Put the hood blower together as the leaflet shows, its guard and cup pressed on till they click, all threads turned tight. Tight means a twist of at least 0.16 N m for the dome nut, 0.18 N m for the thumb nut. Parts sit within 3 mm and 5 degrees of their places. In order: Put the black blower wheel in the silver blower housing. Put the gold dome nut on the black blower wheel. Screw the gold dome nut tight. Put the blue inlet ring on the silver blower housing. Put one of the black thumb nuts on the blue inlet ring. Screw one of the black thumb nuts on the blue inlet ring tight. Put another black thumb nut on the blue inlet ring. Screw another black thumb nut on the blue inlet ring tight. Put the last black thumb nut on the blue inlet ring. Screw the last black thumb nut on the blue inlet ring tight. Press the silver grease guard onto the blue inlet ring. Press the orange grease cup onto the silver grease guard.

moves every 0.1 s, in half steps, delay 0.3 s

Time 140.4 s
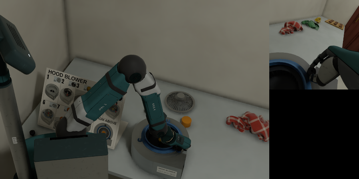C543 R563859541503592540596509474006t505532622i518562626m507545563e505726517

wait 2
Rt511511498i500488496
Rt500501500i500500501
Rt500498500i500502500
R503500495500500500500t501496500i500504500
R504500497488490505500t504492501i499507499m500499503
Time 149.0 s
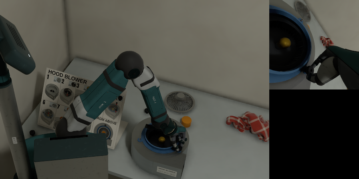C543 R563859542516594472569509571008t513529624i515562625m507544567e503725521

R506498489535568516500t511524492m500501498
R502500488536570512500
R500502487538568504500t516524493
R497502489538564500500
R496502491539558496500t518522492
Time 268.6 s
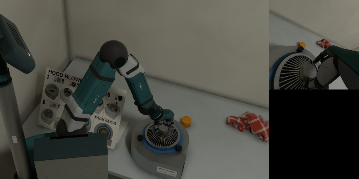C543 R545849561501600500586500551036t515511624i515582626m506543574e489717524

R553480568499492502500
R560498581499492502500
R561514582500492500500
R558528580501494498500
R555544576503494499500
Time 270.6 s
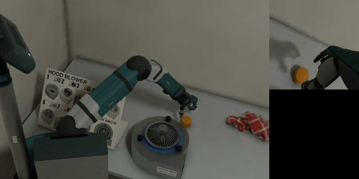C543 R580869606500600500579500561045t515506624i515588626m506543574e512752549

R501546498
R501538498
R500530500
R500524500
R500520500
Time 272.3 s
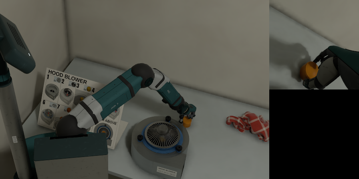C543 R580885606500600500579500561034t515513624i515582626m506543574e515764552

Rt500501500i500497500
Rt501507499i501493499m500500498
Rt501513498i501488498m500500497
Rt501514498i501486498m500500497
Rt501516498i501485498m500500497
Rm500500497
Rm500500497
Rm500500497
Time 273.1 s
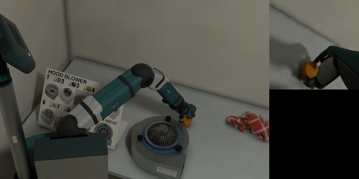C543 R580885606500600500579500561029t515516624i515577625m506543571e515764552

hold
Ri502484497m500500497
R500496500
R500474500
R498448499m500501498
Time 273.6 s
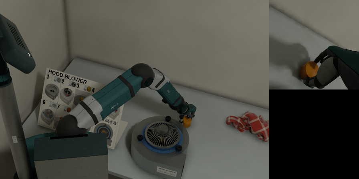C543 R580885606500600500579500561028t515517624i515578626m506543567e515764552

R495428493
R488420485
R481416472500502500500
R474416459
R467416451500504500500
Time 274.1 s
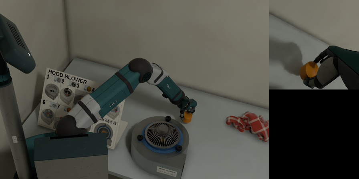C543 R579873605500600500579500561029t515516624i515577625m506544564e513756550

R462420447499504502500
R460426443499504502500
R457430439499504502500
R451440434499504502500
R445450428499506502500
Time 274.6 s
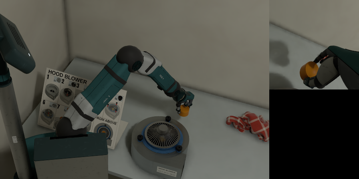C543 R571850593501600500581499559029t515516624i515577625m506544563e503734540

R442462425499506502500
R440472424499506502500
R442482429499506502500
R449490437499506502500
R461496453
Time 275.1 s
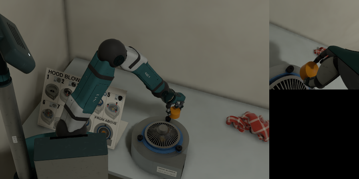C543 R558837576501600501584499555029t515516624i515577625m506544563e488717526

R477498470499502502500
R490500484499502502500
hold
hold
hold
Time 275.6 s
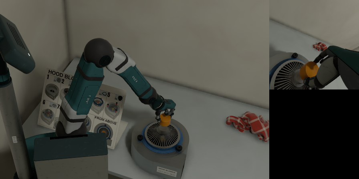C543 R545834561501600500586499550029t515516624i515577625m506544563e477710518

R499522502
R499544502
R499546502
R500536500
R500528500
R500524500
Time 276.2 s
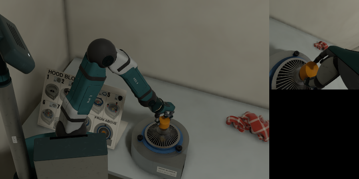C543 R545839561500600500586500550029t515516624i515577625m506544563e481712520

R500514500
R500504500
hold
R500502500
Rt501520496i501482496m500501500
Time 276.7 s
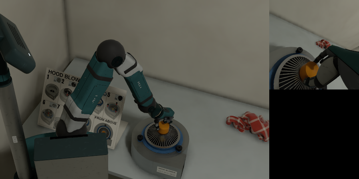C543 R545846561500600500586500550029t515516624i515577625m506544563e487715523

R500506500t502531492i503471492
R500510500t503537489i504465489
R500514500t503538488i505464488
R500518500
R500520500m500500499
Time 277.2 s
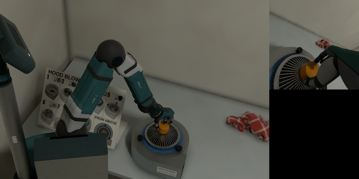C543 R545846561500600500586500550029t515517624i515577625m506545563e487715523

R500524500
hold
hold
hold
R500512500
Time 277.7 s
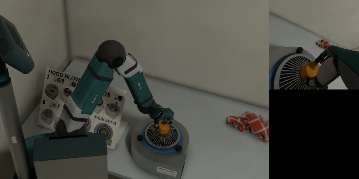C543 R545847561501600500586499550028t515517624i514576625m506545563e488716524

R500504500
R500496500
R500490500
R500490500
hold
hold
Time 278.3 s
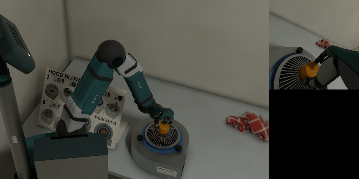C543 R545847561500600500586500550028t515517624i514576625m506545562e487716523

Rt502520496i503481496
Rt500501500i499500500
Rt500498500i500502500
Rt500496500i500504500
Rt500490499i500510500m500499503
Rt501483499i501517500m500499506
Rt500488500i501511500
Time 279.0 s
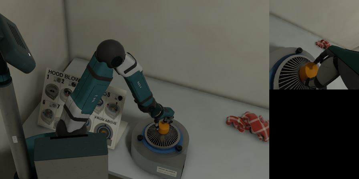C543 R545845561500600500586500550032t515514625i513578625m506545562e486715523

Rt500495500m500500506
Rt500501500m500500506
hold
Rm500500503
hold
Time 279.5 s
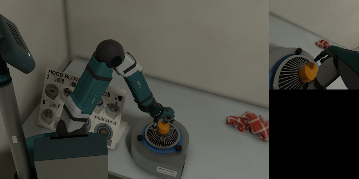C543 R545845561500600500586500550053t515500624i515592625m506544570e486715523

R500488500t500489500i500511500
R501464498t500487499i500514499
R504446488500502500500
R509438473500506500500t500495499i501504499
R521438455500514500500
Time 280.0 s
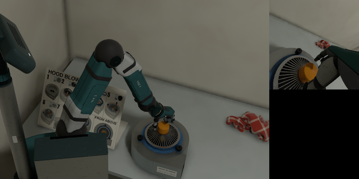C543 R545843561500600500586500550061t515495625i514599625m506544574e485714522

R531442435500520500500
R537446425500522500500
R536448422500520500500
R532456431497518501500
R525468448497514501500
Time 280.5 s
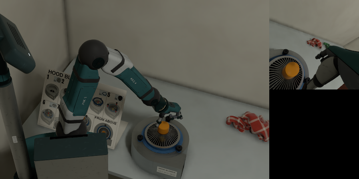C543 R550827550500600501592499540072t515487623i515606624m506544574e473708513

R518480466498508499500
hold
hold
hold
hold
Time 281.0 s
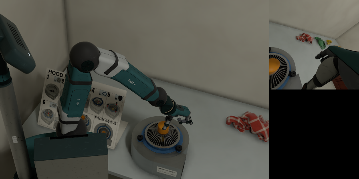C543 R556818537500600500596500528072t515487623i515606624m506544574e467706507

hold
hold
hold
hold
hold
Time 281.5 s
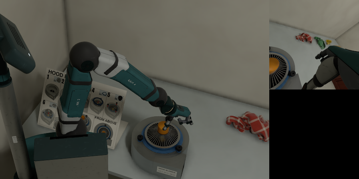C543 R556818537500600500596500528072t515487623i515606624m506544574e467706507

hold
hold
hold
hold
hold
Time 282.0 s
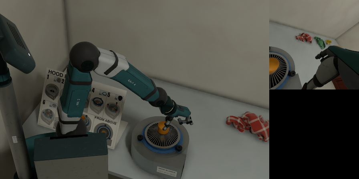C543 R556818536500600500596500528072t515487623i515606624m506544574e467706507

done
